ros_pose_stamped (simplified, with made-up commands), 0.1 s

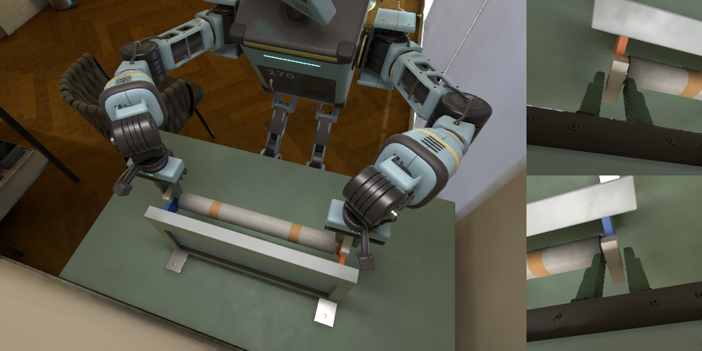R 639 -158 259, 1 0 -100, 3 -100 0, 26. L 621 269 260, -2 0 -100, 3 -100 0, 26. Base. Camera 885 205 883, -49 -22 -85, -35 94 -5
right_pose: {position: {x: 0.6393, y: -0.1584, z: 0.2593}, orientation: {x: 1.000, y: 0.016, z: 0.007, w: 0.001}}
right_gripper: {position: 0.0260}
left_pose: {position: {x: 0.6205, y: 0.2694, z: 0.2597}, orientation: {x: 1.000, y: 0.016, z: -0.012, w: 0.001}}
left_gripper: {position: 0.0258}
base: {forward: 0.0000, left: 0.0000, turn_left: 0.000}

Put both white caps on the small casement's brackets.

right_pose: {position: {x: 0.6395, y: -0.1586, z: 0.2593}, orientation: {x: 1.000, y: 0.016, z: 0.007, w: 0.001}}
right_gripper: {position: 0.0282}
left_pose: {position: {x: 0.6205, y: 0.2696, z: 0.2594}, orientation: {x: 1.000, y: 0.017, z: -0.013, w: 0.002}}
left_gripper: {position: 0.0288}
base: {forward: 0.0001, left: -0.0001, turn_left: 0.000}
